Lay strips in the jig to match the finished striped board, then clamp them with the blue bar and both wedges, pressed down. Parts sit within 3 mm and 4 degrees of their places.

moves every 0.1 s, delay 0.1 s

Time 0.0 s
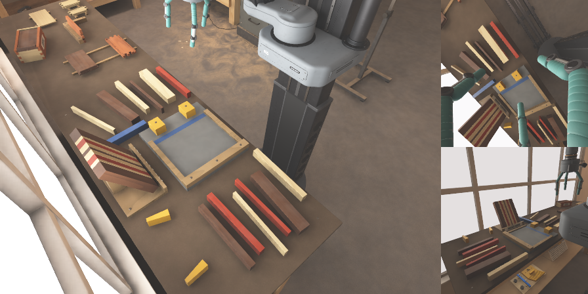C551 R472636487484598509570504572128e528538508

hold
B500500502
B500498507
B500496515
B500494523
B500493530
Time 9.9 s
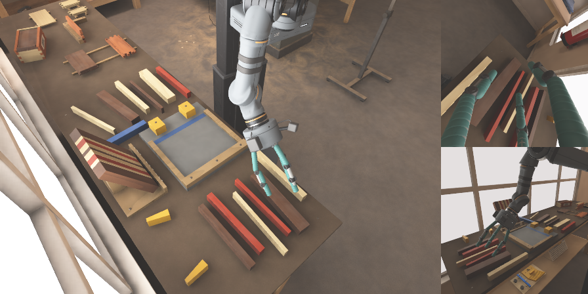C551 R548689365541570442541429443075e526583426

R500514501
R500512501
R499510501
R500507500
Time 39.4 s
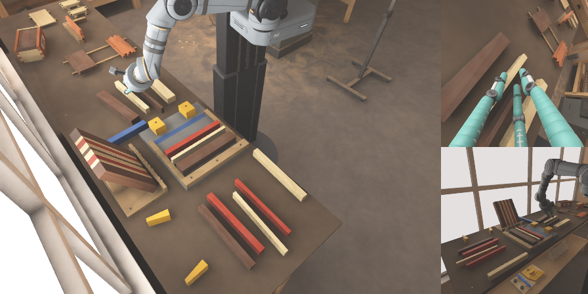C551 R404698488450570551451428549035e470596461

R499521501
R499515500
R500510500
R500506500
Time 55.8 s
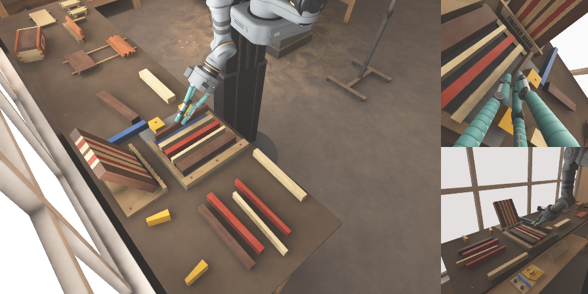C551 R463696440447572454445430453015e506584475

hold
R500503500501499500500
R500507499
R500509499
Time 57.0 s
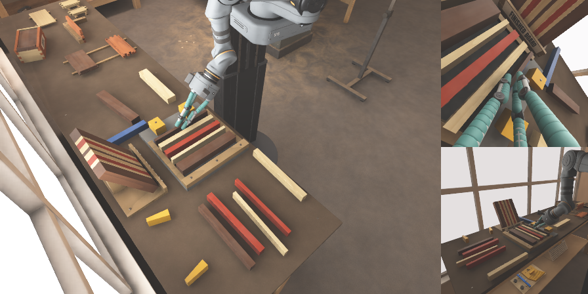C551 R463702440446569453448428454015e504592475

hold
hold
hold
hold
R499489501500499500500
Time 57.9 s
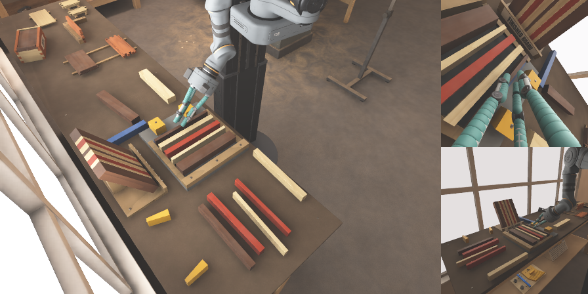C551 R461697442449570450450429451021e501586481

R487509515501488498500
R494517509500490498500
R500523500500493499500
R508518490500496500500
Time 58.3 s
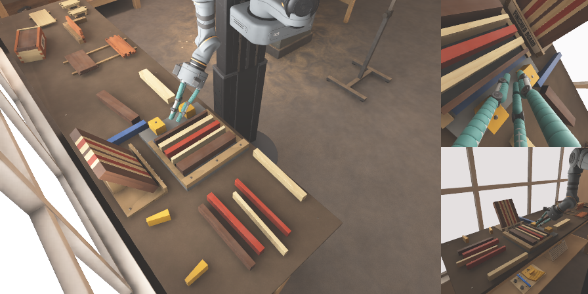C551 R457700447459572444456431443021e493589488

R514508483
R519501479
R520499477
R519500476
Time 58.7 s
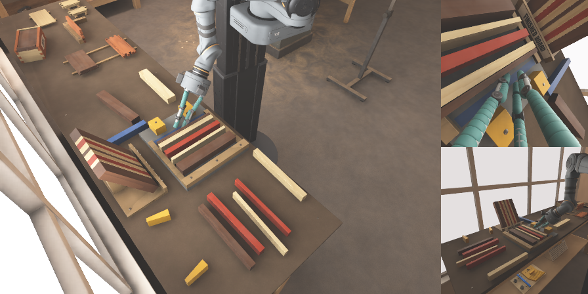C551 R463705439461572443458430441021e496593481

R519501477
R519500478
R518500479
R513500484
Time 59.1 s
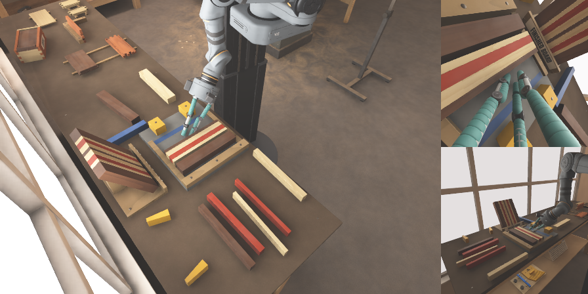C551 R470705431461572443458431441021e501593474

R508500491
R501498498
R497496502
R497496504
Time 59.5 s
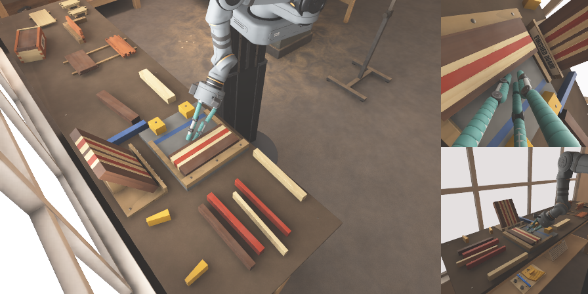C551 R473705427461572443458431441021e505593470

R498498503
R499499501
hold
R500500500
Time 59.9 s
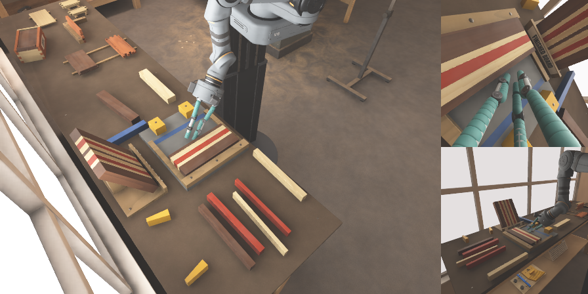C551 R472704428461572443458431441021e504592471

hold
R500498500
R500487500
R502475499500499500514
R511468495500495500500
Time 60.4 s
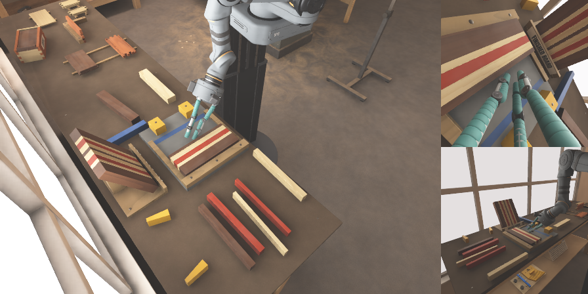C551 R473702428461572443458431441021e504590471

R523470489500489500500
R536482481500483500500
R545494476500478500500
R550500474500476500500e509500491
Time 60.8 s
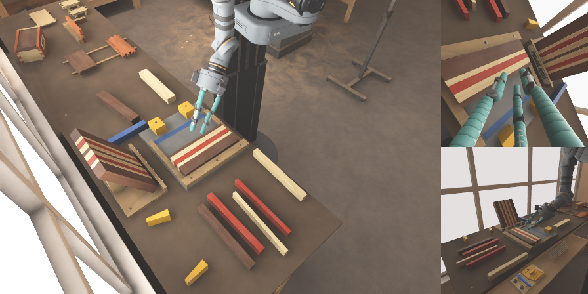C551 R482690424469572438467431436035e509578471

R551501475500476499500
R552501476500475499500
R551500476499475499500
R550501475499475499500
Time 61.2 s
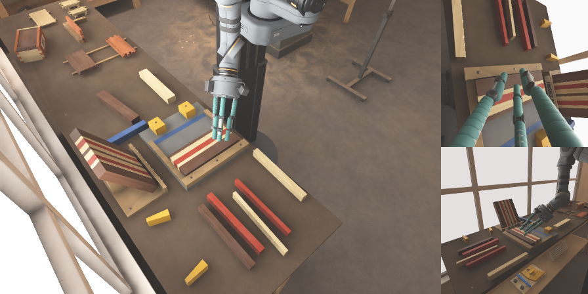C551 R503690413493572431491431428035e513578466

R550501475500476499500
R551500476500476500500
R551500477500476500500
R550500477499476499500
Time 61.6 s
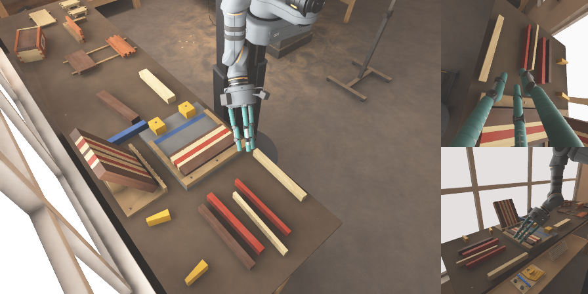C551 R525690403518572433517431430035e518578456

R549502477499476499500e516505473
R541508481500480500500e516510476
R532514486500485500500
R518516492499491499500
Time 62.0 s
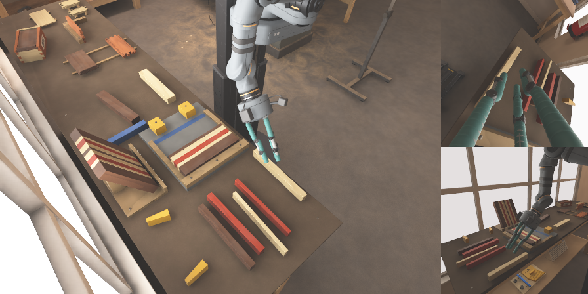C551 R545692394539572443539431439035e525580445

R506514497
R500510500
R500506501
hold
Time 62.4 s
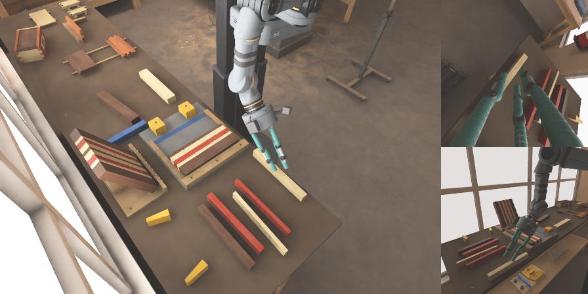C551 R550698392545572446544430443035e525587440

hold
hold
hold
R500510500500500501500
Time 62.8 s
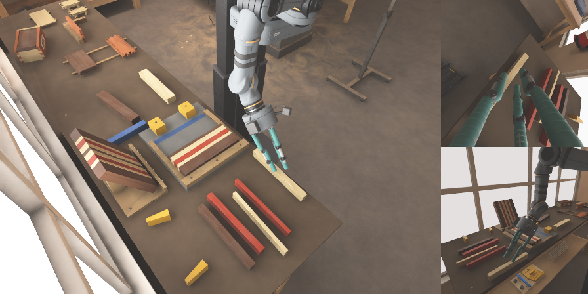C551 R550698392544572446543430443035e525587440

R500519499
R501519499
R500514499
R500509500
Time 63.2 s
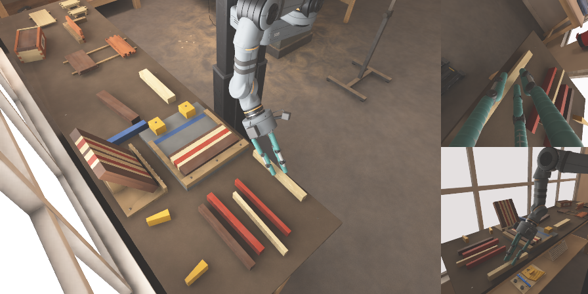C551 R550705392544572446544430443035e524594439

R500505500
R500502500
hold
hold
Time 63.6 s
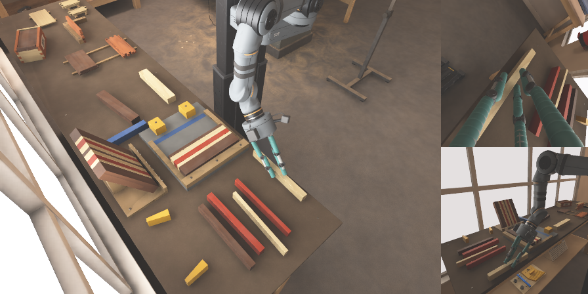C551 R550707392544572446544431443035e524595438

hold
R500500500500500500486
hold
hold
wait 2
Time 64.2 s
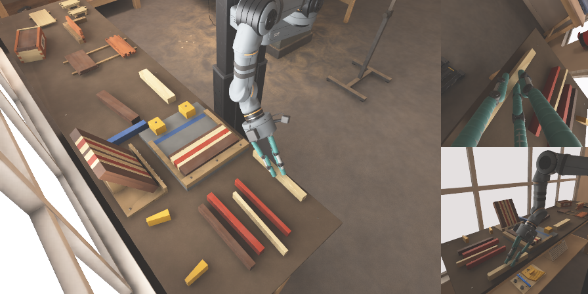C551 R550707392544572446544431443025e524595438

hold
R500498500
R500486500500500500507
R500472501
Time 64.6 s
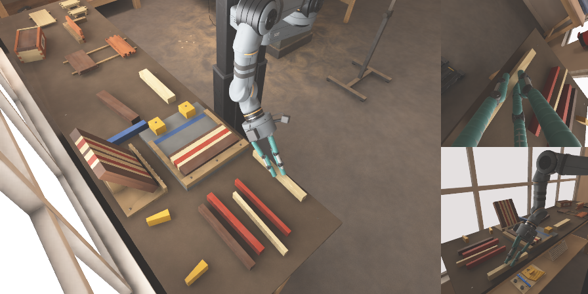C551 R550706392544572446544431443024e524595439

R497459502500501500500
R493454504500503500500e508456518
R482461508500510500500
R471474514500517499500
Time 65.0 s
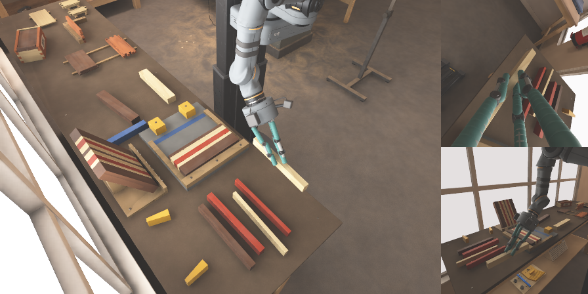C551 R548689393541572444542431441024e526580443

R463488517501521499500
R458497519501523499500
R457502520501524500500
R458502521501524500500
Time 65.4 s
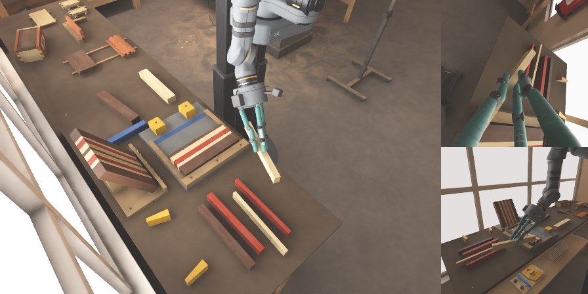C551 R529685401519572434518431430024e523573456

R458502521502525500500
R457502520501525500500
R457502520501525500500
R457501521501524500500
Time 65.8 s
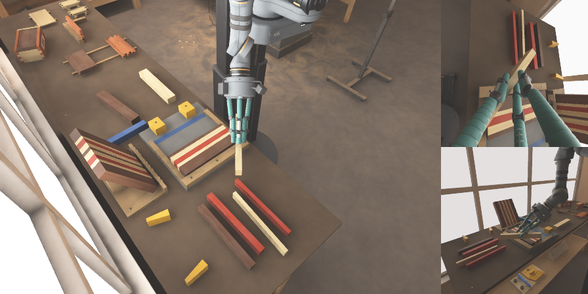C551 R513685409497573432494432427024e521572462

R457501522502524500500
R458501521502524500500e506499510
R458501521501525501500e506501507
R458500522501526501500
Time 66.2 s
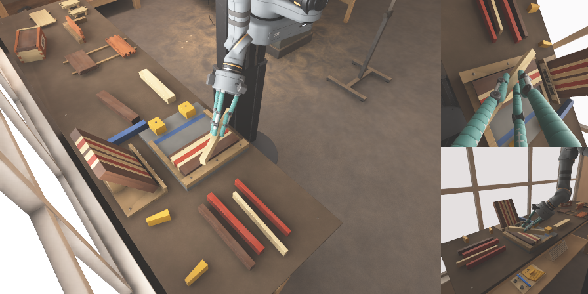C551 R495686418474575439468434432024e521572467

R458500521501525500500
R460503520501523500500
R468510516501519500500
R478518512501514500500
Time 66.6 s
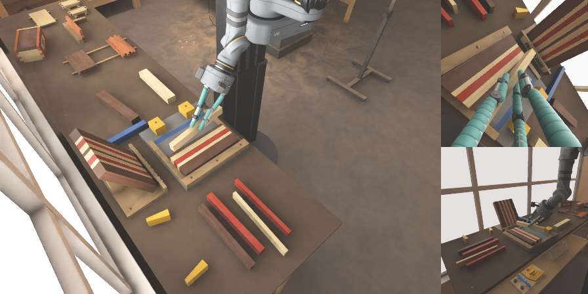C551 R478687427455575452447434447024e520573468

R488519505500507501500
R496516501500502501500
R500510500
R500506499
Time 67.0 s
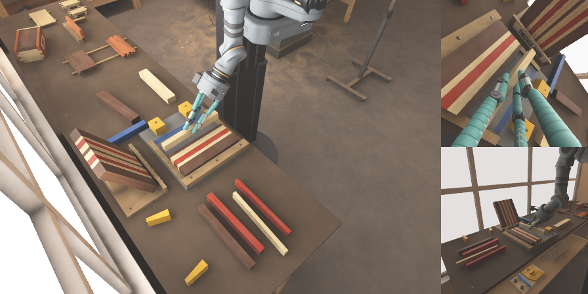C551 R473695429450575457442434452024e517580465

hold
hold
hold
hold
R501504501501500500500
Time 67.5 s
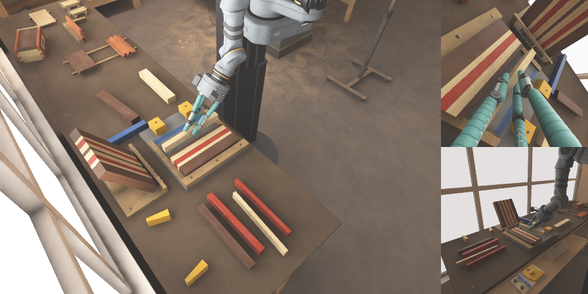C551 R473696429450575457442434451024e517581465

R501509501
R500510500501500500500
R500508500
R499506500
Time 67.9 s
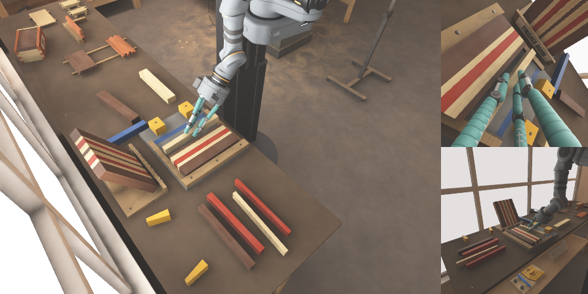C551 R473699429451576458442435451024e516584464

R498504499
R498504499499500501500
R500505500498500503500
R501505500498500503500
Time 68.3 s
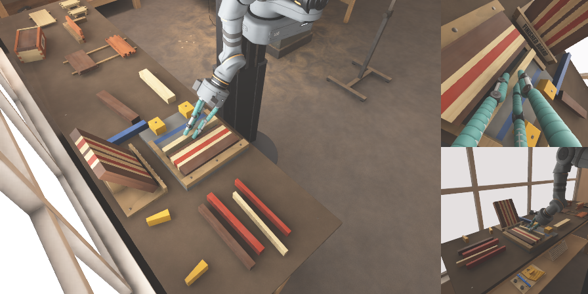C551 R473701428450575457443434451024e515586463

R501503500498500502510
R500501500499500501506
hold
hold
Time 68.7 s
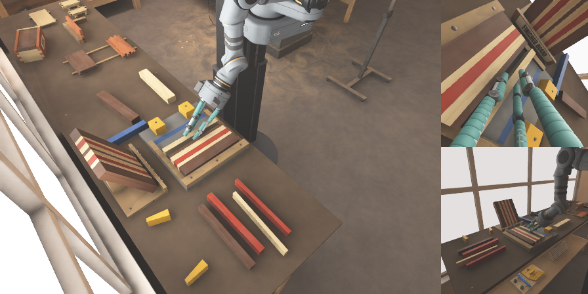C551 R473702428448573456445431453031e515590464

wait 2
R500486499
R502473497500499500504
R506469487500493500500
R511475475499486500500
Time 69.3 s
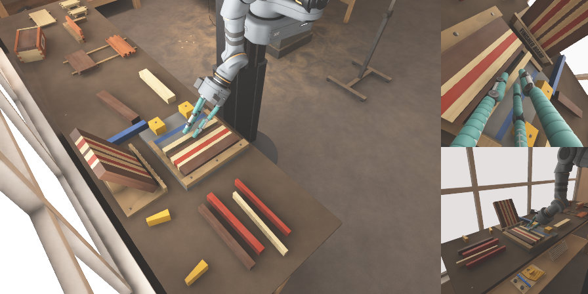C551 R474695428448573455445431452034e518581465

R515485463499480500500
R519496456499476499500
R520500453499475499500
R521501452499474500500
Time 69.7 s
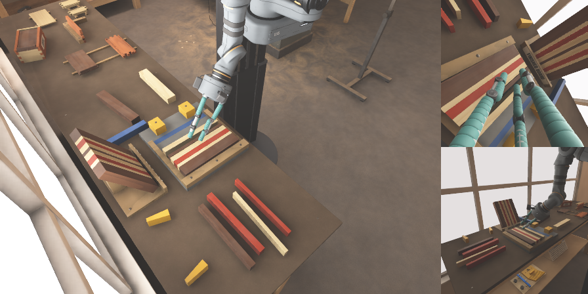C551 R480690414462572443459431440035e518578463

R521501453499474500500
R522501453499474499500
R521501453498474499500
R521501453498473499500
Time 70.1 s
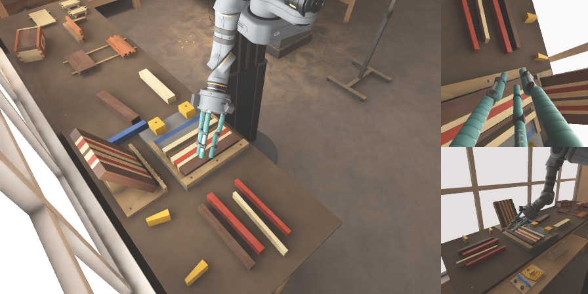C551 R490690391489572432487431429035e512581452

R522500454498473499500
R521500455499474499500
R522500455499474499500
R522500454498474500500
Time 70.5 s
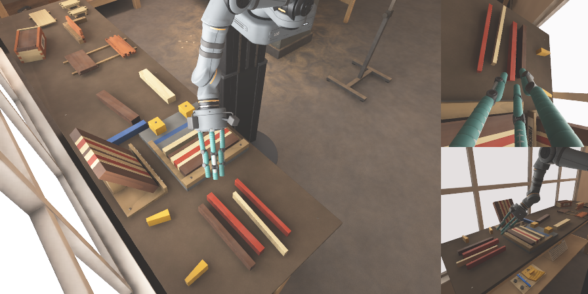C551 R498690374513571431511430429035e507584442

R522500454498474499500e488524472
R521502456498475499500
R519507462498478499500
R515513470499483499500
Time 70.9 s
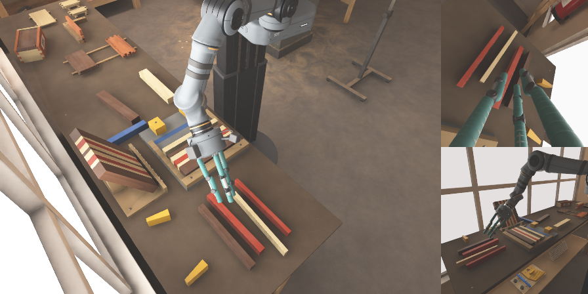C551 R507691355538570440536429439035e501593430

R509516483499490500500
R505516493499496500500
R502511498
R501507499499500500500
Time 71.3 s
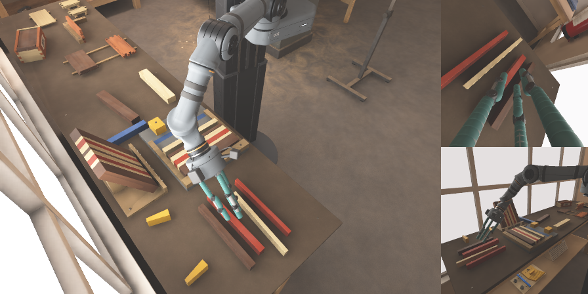C551 R512697347548570448546429447035e499608425

R499503499
hold
hold
hold
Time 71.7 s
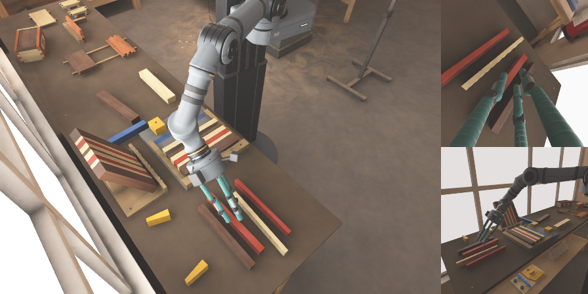C551 R511698347548570447545428447035e499609425

R499510500
R499520499
R499522499499499499500
R500516499
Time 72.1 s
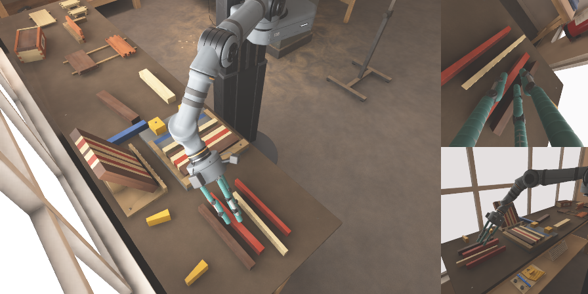C551 R511702347548570447545428447035e498613425

R499510500500500500500
R501505500
hold
R500501500
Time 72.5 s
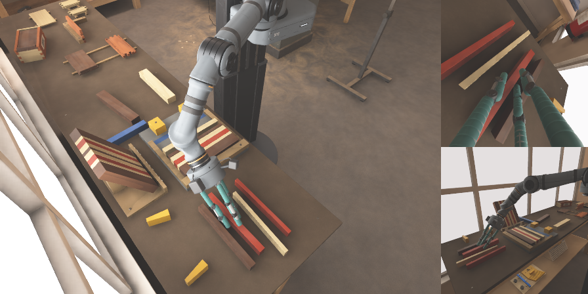C551 R511707347549569447546428448035e498619425

hold
hold
R500500500500500500487
hold
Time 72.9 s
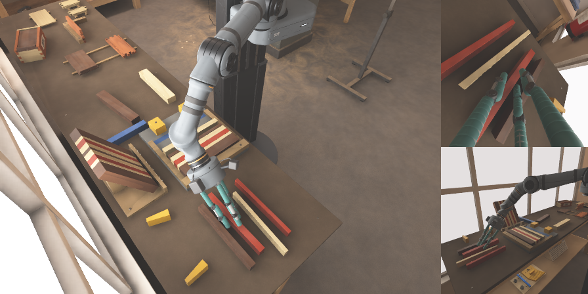C551 R511708347549569447545428448034e498619425

hold
hold
hold
hold
R500498500
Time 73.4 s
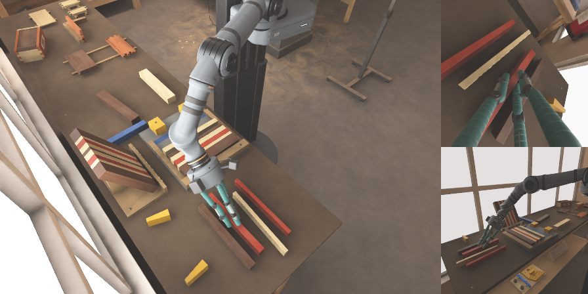C551 R511708347549569447545428448025e498619425

R500486500500500500506
R500472501
R498458504500502500500
R497452509500504500500e505447505
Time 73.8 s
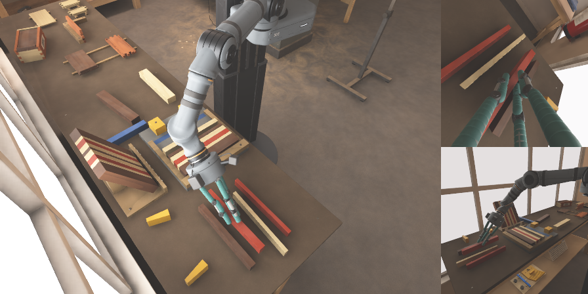C551 R511700347549569447545428447025e498612425

R490460520500510500500e507445514
R484473534501517500500e509450522
R479488543501522499500
R477497548502524499500
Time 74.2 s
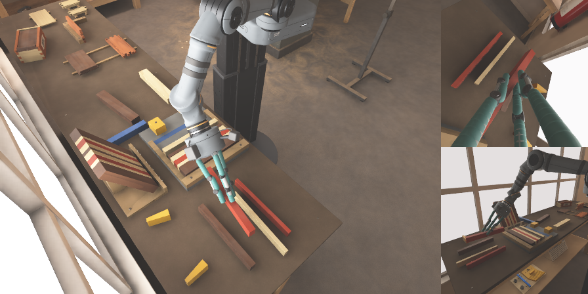C551 R506685357537569438534428440024e501590430

R476502549502524500500
R475503550502525500500
R476503551502525500500
R476502550502525500500
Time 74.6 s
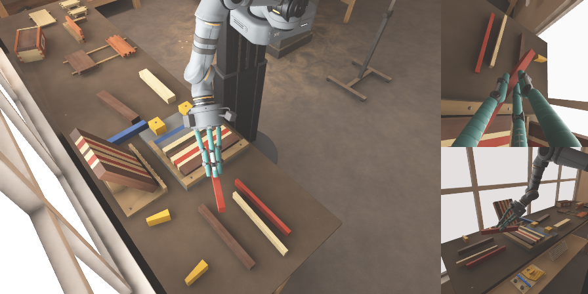C551 R495685378513570430510428431024e504580443

R475502550502525500500e514492531
R475502550502525500500
R476502551502525500500
R475502550502526500500
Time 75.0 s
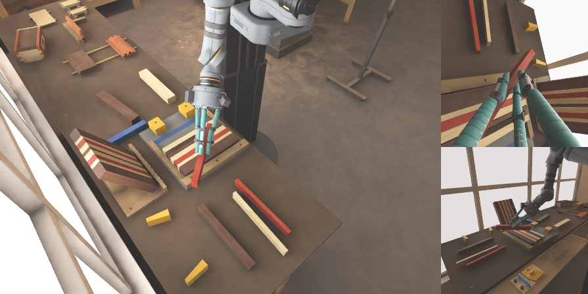C551 R485685399487571431484430431024e508576457

R474502551501526500500
R475501551501526500500
R476501551502526500500
R477503549502525500500
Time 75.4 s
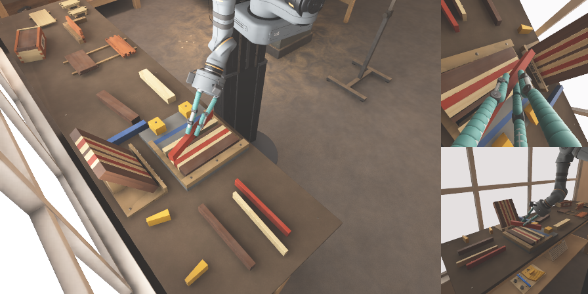C551 R475686420463572441460431440024e511575467

R480511541501521500500
R485518530501515500500
R491520517501509501500
R497517506
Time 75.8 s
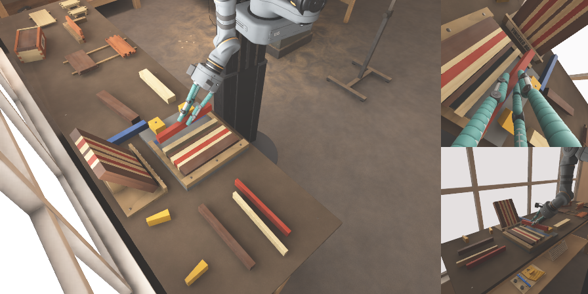C551 R467691436449573454445431452024e510577471

R500511501
R500506500
hold
hold
